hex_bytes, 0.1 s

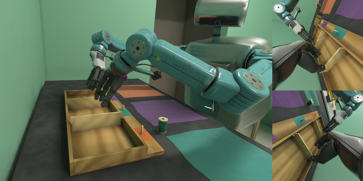R -178 180 677, -40 90 -17, 43 2 -90, 39, tips 15 20 125, 24 74 126, 6 74 126. L -97 182 507, -40 90 -16, 44 4 -90, 39, tips 15 -20 125, 24 -74 126, 7 -74 125. Base. Camera 1087, 2 28 96, 100 -7 0

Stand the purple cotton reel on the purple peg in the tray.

8197147EC83481E8E18518008008008008008008008008008698037CF7C584373283A800800800800800800800800800800800800
